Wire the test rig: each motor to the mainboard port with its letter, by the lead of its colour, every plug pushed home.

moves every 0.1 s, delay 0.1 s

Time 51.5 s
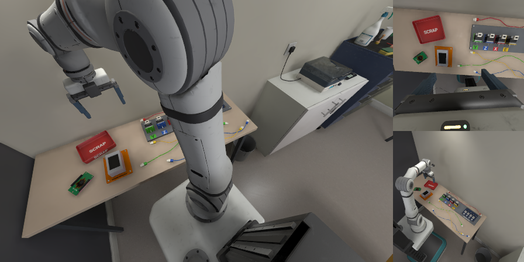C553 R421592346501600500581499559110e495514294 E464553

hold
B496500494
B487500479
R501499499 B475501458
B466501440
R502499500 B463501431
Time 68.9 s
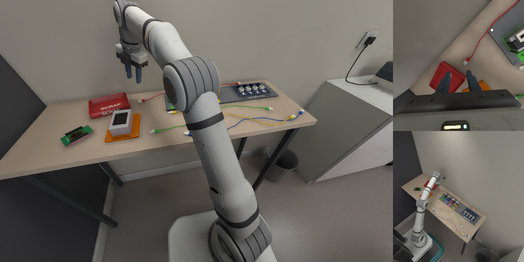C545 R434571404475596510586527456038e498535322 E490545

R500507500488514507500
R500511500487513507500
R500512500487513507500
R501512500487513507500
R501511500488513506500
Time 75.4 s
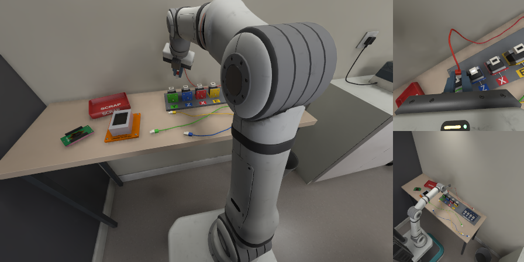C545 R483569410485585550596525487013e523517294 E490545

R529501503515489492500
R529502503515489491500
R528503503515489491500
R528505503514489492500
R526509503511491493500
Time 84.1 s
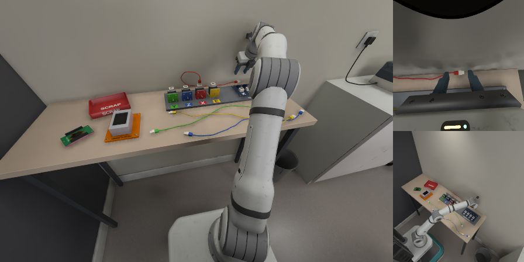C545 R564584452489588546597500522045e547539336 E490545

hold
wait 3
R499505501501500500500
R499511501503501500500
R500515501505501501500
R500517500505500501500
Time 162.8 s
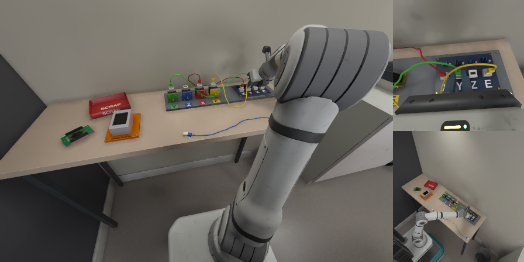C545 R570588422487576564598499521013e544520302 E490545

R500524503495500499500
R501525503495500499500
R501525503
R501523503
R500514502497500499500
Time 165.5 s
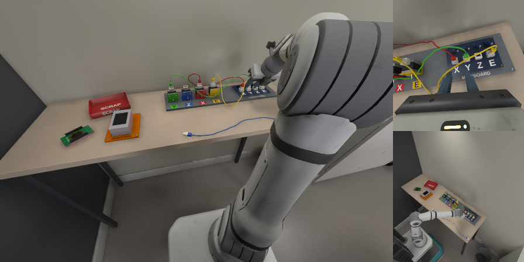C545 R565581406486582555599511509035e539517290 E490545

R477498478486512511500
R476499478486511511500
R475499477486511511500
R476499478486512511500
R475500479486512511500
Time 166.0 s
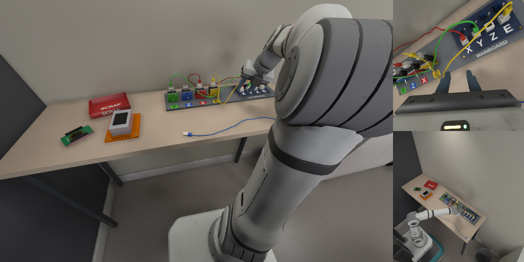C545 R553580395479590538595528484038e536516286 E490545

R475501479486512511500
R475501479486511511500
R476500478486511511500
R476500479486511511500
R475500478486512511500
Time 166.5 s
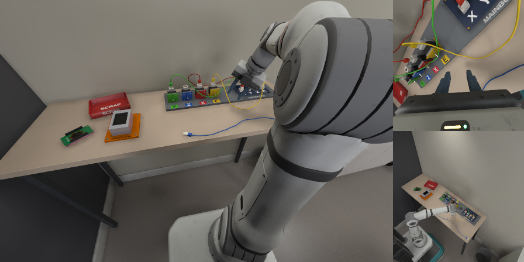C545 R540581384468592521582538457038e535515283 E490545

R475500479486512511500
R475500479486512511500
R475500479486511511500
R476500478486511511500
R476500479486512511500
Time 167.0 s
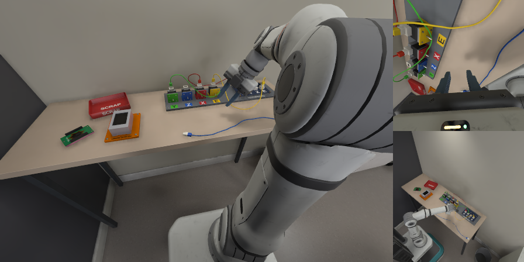C545 R528581374454588508563539432038e534515280 E490545

R476500479486512511500
R475500479486511511500
R475500478487511511500
R475501478486512511500
R476501479486512511500
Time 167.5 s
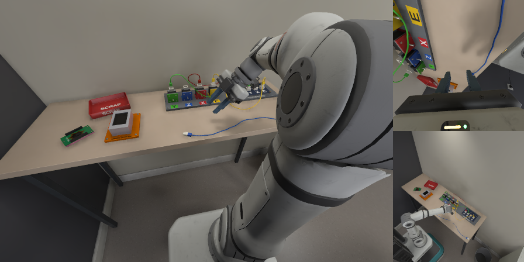C545 R515581363438579499540530413038e532515276 E490545

R476501479486512511500
R476502479487512510500
R476503478486512510500
R476505479486511511500
R477507480487511511500
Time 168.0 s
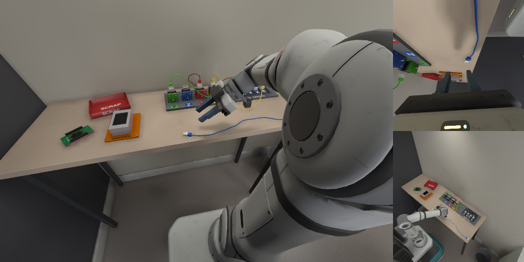C545 R503582352425566496516512402038e531515269 E490545

R479510482490509508500
R483513485493506505500
R489513490496503503500
R495510496
R499505499
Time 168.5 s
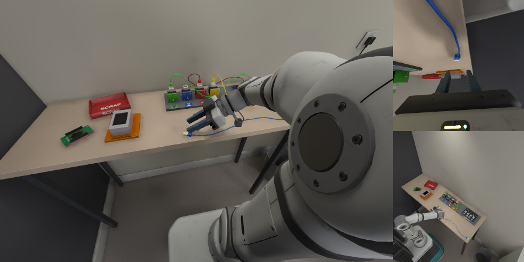C545 R494588345417556497503500400038e530515264 E490545

R500502500
hold
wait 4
R499505499500500500496
R498510499
R498515499
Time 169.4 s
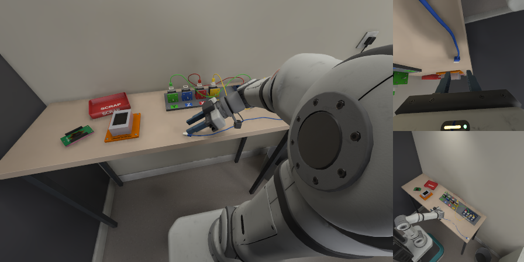C545 R494589345417556497504500400038e530515264 E490545

R498516499500501500500
R499515499
R500512499
R500509500
R500506500
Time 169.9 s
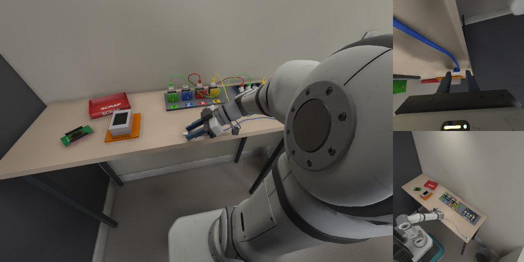C545 R493596344417556498503500400034e531515267 E490545

hold
R500502500500500500466
hold
hold
R500502501
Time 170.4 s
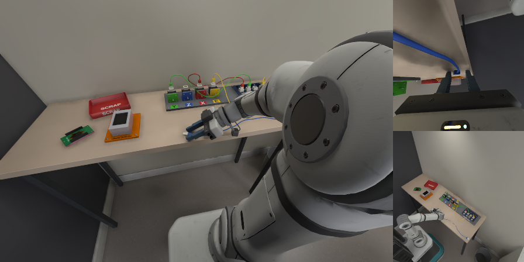C545 R493597344417555497503500400032e531515268 E490545

hold
hold
hold
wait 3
R500496502
R500490502501500499500
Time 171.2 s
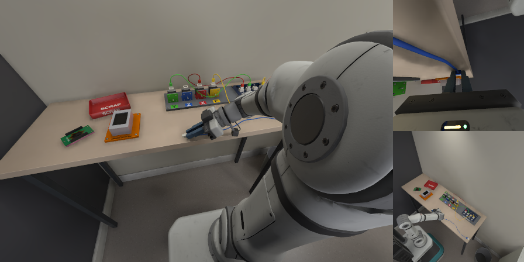C545 R493597344417555497503500400012e531515269 E490545

R499481501504497497500
R499476502506494496500
R499474505509491493500
R500474507511489491500
R499474508513487490500
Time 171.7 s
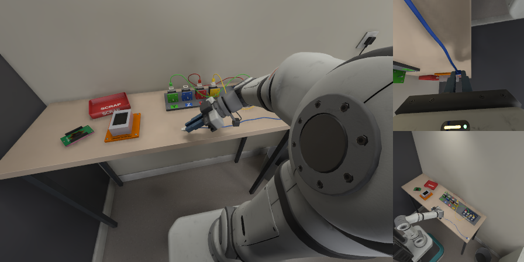C545 R493588345421561496510507401012e531515263 E490545

R499474509513487491500
R499476513514487491500
R499479516514488490500
R499483519513488490500
R499486521513488490500
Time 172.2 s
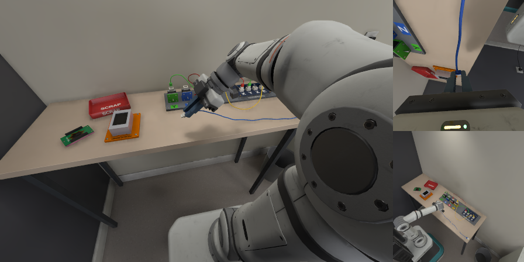C545 R493576351434575496535525410012e532515263 E490545

R499490524513487490500
R498491524513487490500
R498493524513488490500
R499494524513488491500
R499495524514487491500
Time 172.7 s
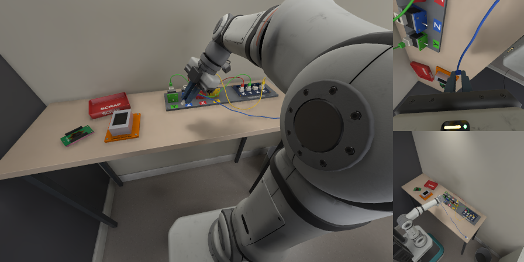C545 R492571362447585500556535425012e532515270 E490545

R499496525514487490500
R498497524514488490500
R498498524513488490500
R498498523513488490500
R499498524513488490500
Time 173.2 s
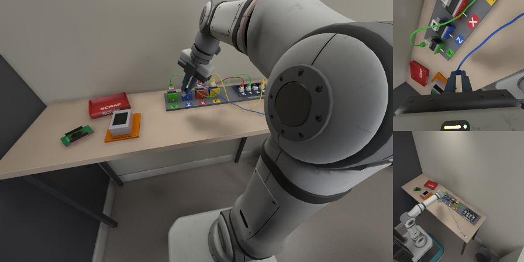C545 R491569375463592512579538451012e530515277 E490545

R499498523514487490500
R499499523513487490500
R498499523513488490500
R499500523514488490500
R499501523514487490500
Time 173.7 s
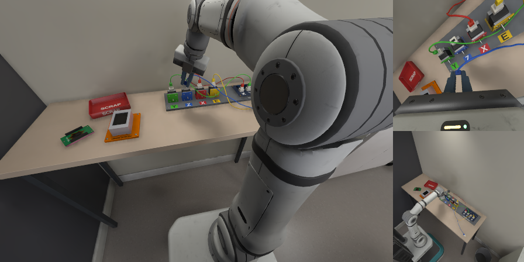C545 R491568386474594524592531476012e529515282 E490545

R499501522514487490500
R499502523513488490500
R499502522513488490500
R498504522513488490500
R498506522513488491500
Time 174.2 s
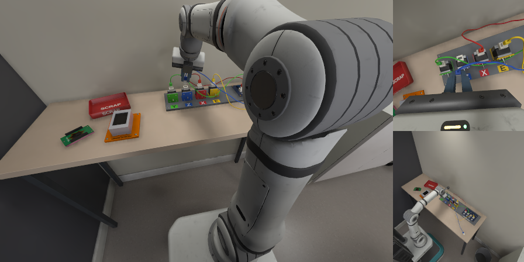C545 R491569399484589543599515505012e527516285 E490545

R499509521511490493500
R500510519508493495500
R500510513504497497500
R500508508
R500504503
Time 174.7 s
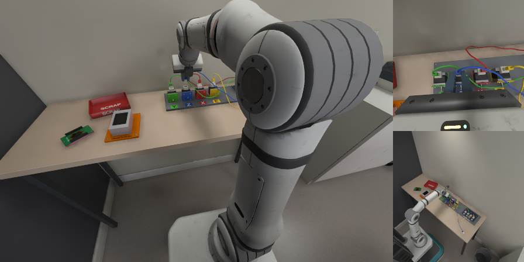C545 R490573408487583554598501521012e526516288 E490545

hold
hold
R500500500
hold
hold
hold
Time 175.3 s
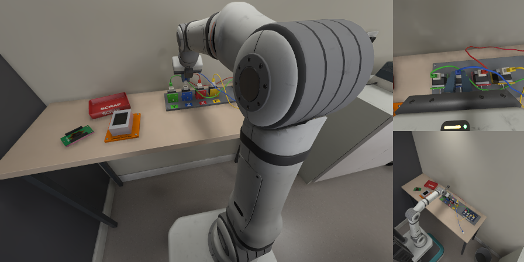C545 R490574409487583554598501521012e526516289 E490545

R500502499
R500503499
R500504499500500499500
R500504500
R500505500
R500504500
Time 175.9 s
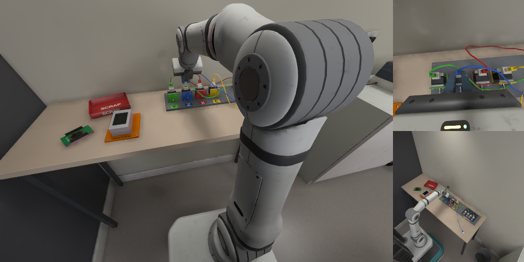C545 R490576409488583554598500521012e526516289 E490545

R500504500
R500504500
R500505500
R500507500
R500512501499500499500
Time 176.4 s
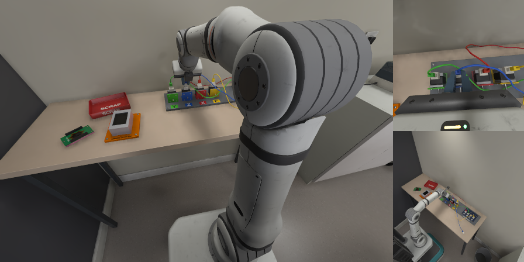C545 R490578409488583554598500521012e526516290 E490545

R499518502497500499500
R499522503495500499500
R499524503495500499500
R499525503
R499523503
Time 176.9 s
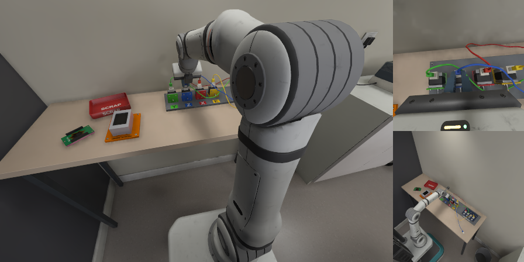C545 R490580410488583554598500521012e525517292 E490545

R500514502497500500500
R500504500499500500500
R500502500
hold
hold
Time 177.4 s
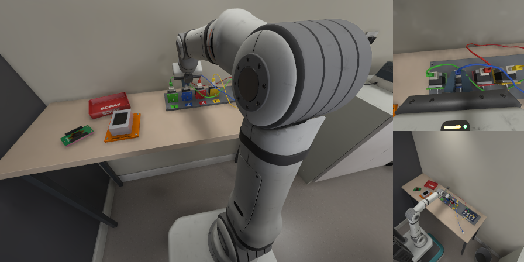C545 R490579409488583555598500521012e525516290 E490545

R500501500
R500501500500500500510
hold
hold
hold
R500499499
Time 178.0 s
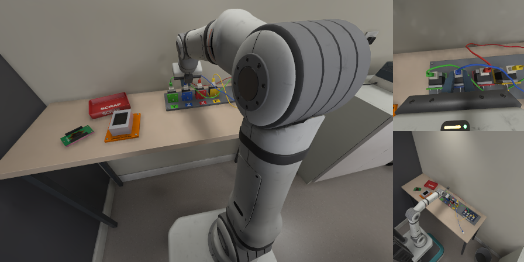C545 R490580409488583555598500521019e525516290 E490545

R501495496
R502489491
R504479483
R507470478499499499500
R514465480496495495500
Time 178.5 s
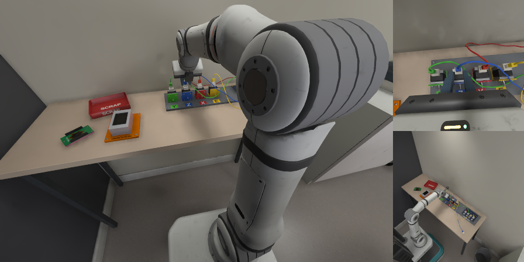C545 R491576405488583555598500521022e527516286 E490545

R522466486494492491516
R533475491492489488500
R541485493492488487500
R547493494491488486500
R548497494491488486500
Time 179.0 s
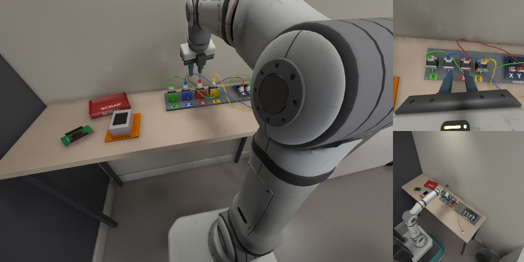C545 R503561398494589545593488536032e529515282 E490545

R548499493491488486500
R548500494492488487500
R548500494492488486500
R548500494492488486500
R547500493491488486500
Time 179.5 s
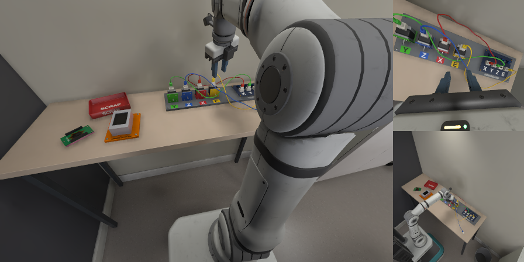C545 R525561395506595532580477555038e530515285 E490545

R548500493491488486500
R548500494492488486500
R548500493492488486500
R548500493492488486500
R548500493491488486500
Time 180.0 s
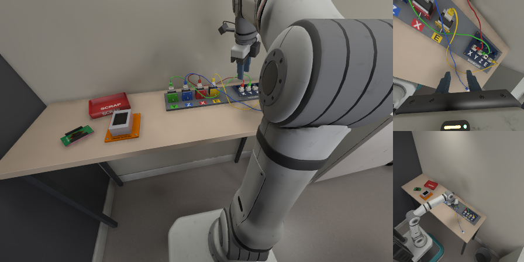C545 R549561391523595521560470574038e532516287 E490545

R548500493491488486500
R547500494492488486500
R547500494492488486500
R547501493492488486500
R548503493492488486500
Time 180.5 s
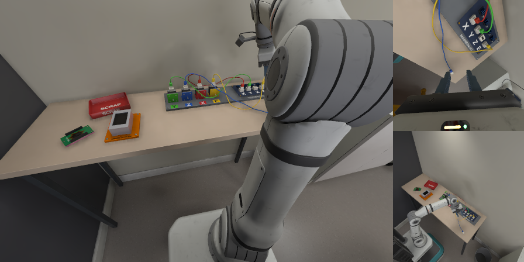C545 R576561387543590513532472590038e534516289 E490545

R547504493492488486500
R546508494491488486500
R545513494491488487500
R540522494492488487500
R533530495492488486500
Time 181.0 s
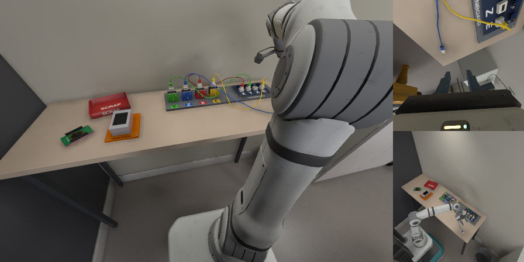C545 R599564384560580511506482598038e537516289 E490545

R524537497492488486500
R517540498492488487500
R509537499494490489500
R504530499496493492500
R502521500
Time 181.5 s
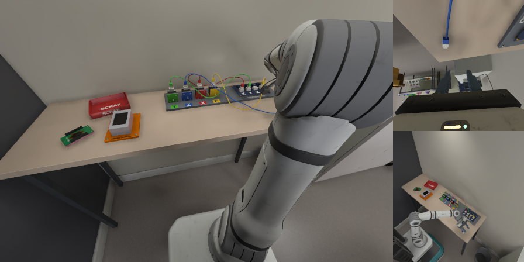C545 R611580382573567514485496599038e538516290 E490545

R501513500499499499500
R500506500
hold
hold
hold
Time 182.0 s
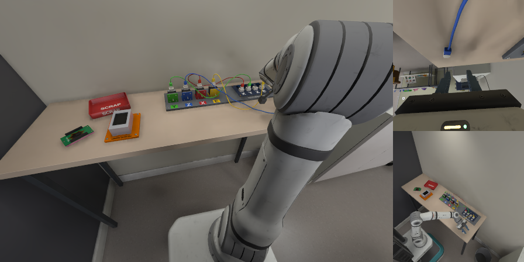C545 R611588382575564515480500598038e538517291 E490545

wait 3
R496500497500504500483
R492501493500508500500
R488503490500512500500
R487504489500514500500
R487506489500515500500
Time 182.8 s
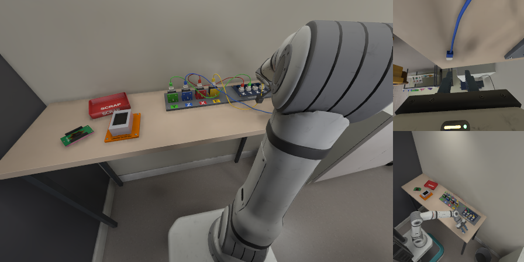C545 R609588380576564508490500599027e538517292 E490545

R488509490500515500500
R491513493500513501500
R495515496500510501500
R499515498
R500513499
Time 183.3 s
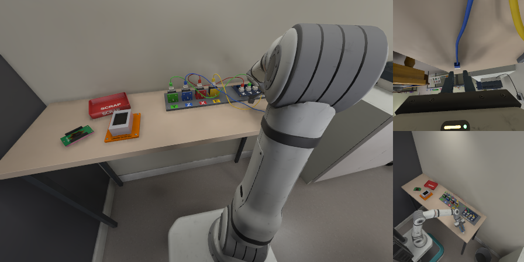C545 R604593375576564491513499599021e538518299 E490545

R500509500
R500506500
hold
hold
R500503500499500500479
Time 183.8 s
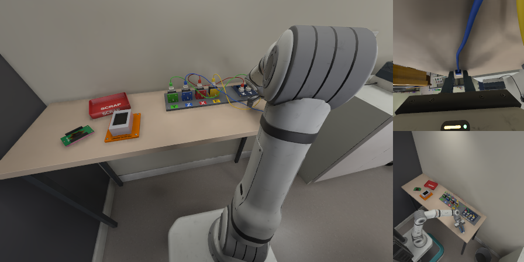C545 R604597375576564489514499599021e539519301 E490545

hold
hold
R500503502501500501500
hold
hold
R500497502
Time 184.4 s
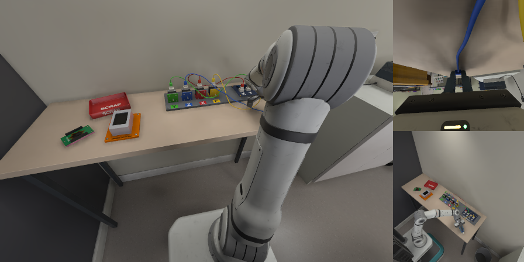C545 R603597375576564488515500599013e539519301 E490545

R500490502
R500481502503502503500
R500476501506504506500
R499475503509507510500
R498475505511509512500
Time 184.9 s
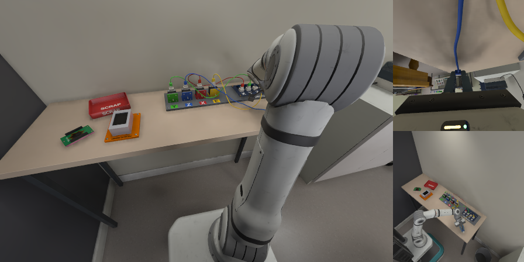C545 R603592376574566489516498599013e538518298 E490545

R496478510511510513500
R494481514512510513500
R492486517512510514500
R491490519512510514500
R491493520512510513500
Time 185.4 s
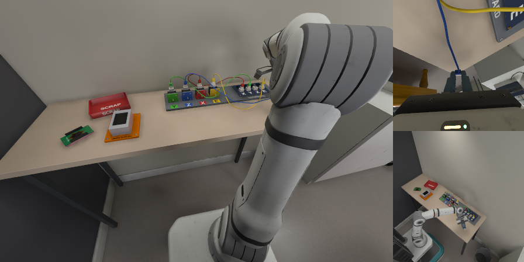C545 R601581380557582493534484593013e540518297 E490545

R490494520512511513500
R489495520512510513500
R490497521512510514500
R490497520513510514500
R490497520513510514500
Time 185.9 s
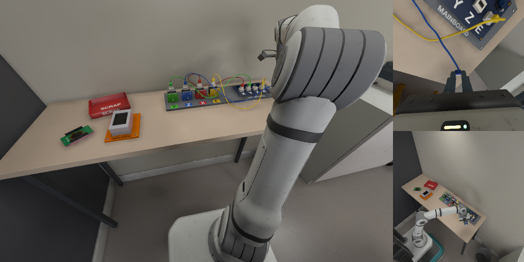C545 R596578391534594505556476579013e543520302 E490545

R490497520512510513500
R491498520512510513500
R490499520512510513500
R490499519513510514500
R490499519513510514500
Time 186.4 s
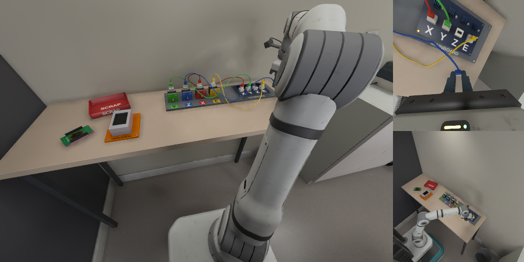C545 R591577401514597521575476562013e545521304 E490545

R491500519512510514500
R490500519512510513500
R491502519512511513500
R491502518512510513500
R490504519512510514500
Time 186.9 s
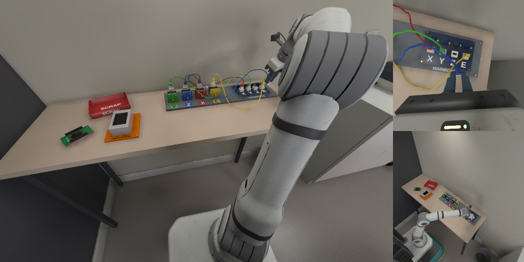C545 R587577410499592539588483544013e547521304 E490545

R490505519513510514500
R491507518512510513500
R492509516510508510500
R493512515507506507500
R494512511
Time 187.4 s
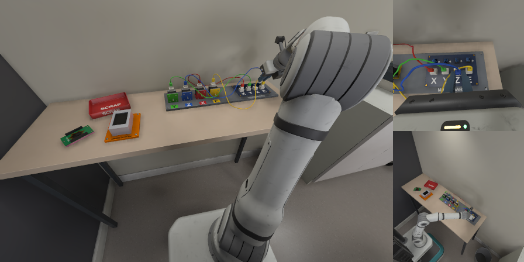C545 R582580420487580559597497525013e547521304 E490545

R496509506
R498504502
hold
R500500500
hold
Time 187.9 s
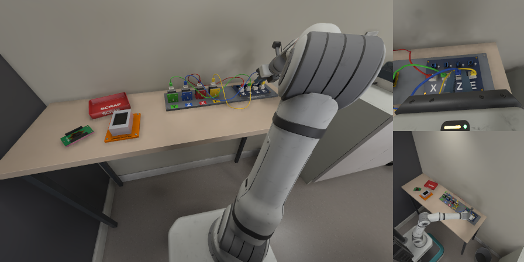C545 R580584424486577563598500522013e548522305 E490545

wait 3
R500503500500500501500
R500506500
R500507500501500501500
R500505500
R500504500
